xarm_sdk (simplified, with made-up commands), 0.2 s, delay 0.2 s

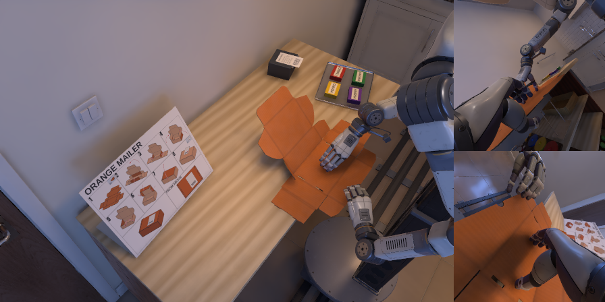R 258 3 16, 36 7 -93, -14 99 2, 90, tips 13 -6 124, 20 101 124, 4 98 126, -12 99 122, -27 98 106. L 109 108 13, 50 -58 -64, -41 50 -77, 47, tips 15 -16 124, 21 -78 126, 4 -78 125, -12 -78 122, -27 -80 109. Base. Camera 54 896 1103, 40 -48 -78, -77 -64 0
right.set_servo_cartesian([257.7, 3.3, 15.7, 179.0, 21.3, -172.2])
right.set_gripper_position(800)
right.move_thumb(13.5, -5.8, 123.6)
right.move_index(19.5, 101.2, 124.3)
right.move_middle(4.1, 97.8, 125.6)
right.move_ring(-12.4, 99.3, 121.7)
right.move_little(-27.3, 97.7, 105.8)
left.set_servo_cartesian([108.8, 107.6, 13.1, -129.9, 0.6, -140.1])
left.set_gripper_position(416)
left.move_thumb(15.1, -15.7, 124.3)
left.move_index(21.4, -77.7, 125.9)
left.move_middle(4.2, -77.7, 124.9)
left.move_ring(-12.4, -78.3, 121.7)
left.move_little(-27.5, -80.4, 109.2)
base.move(0.0, 0.0, 0.0)

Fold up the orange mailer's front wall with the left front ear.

right.set_servo_cartesian([260.6, 0.2, 2.4, 181.2, 21.0, -171.9])
right.set_gripper_position(766)
right.move_thumb(15.4, -3.6, 124.2)
right.move_index(21.4, 98.0, 125.3)
right.move_middle(4.1, 97.0, 125.1)
right.move_ring(-12.4, 99.5, 121.7)
right.move_little(-27.4, 98.6, 105.0)
left.set_servo_cartesian([110.9, 106.8, 11.3, -130.1, 0.4, -140.2])
left.set_gripper_position(412)
left.move_thumb(14.7, -15.4, 124.1)
left.move_index(21.4, -77.9, 125.9)
left.move_ring(-12.5, -78.1, 121.7)
base.move(0.0, -0.1, 0.0)
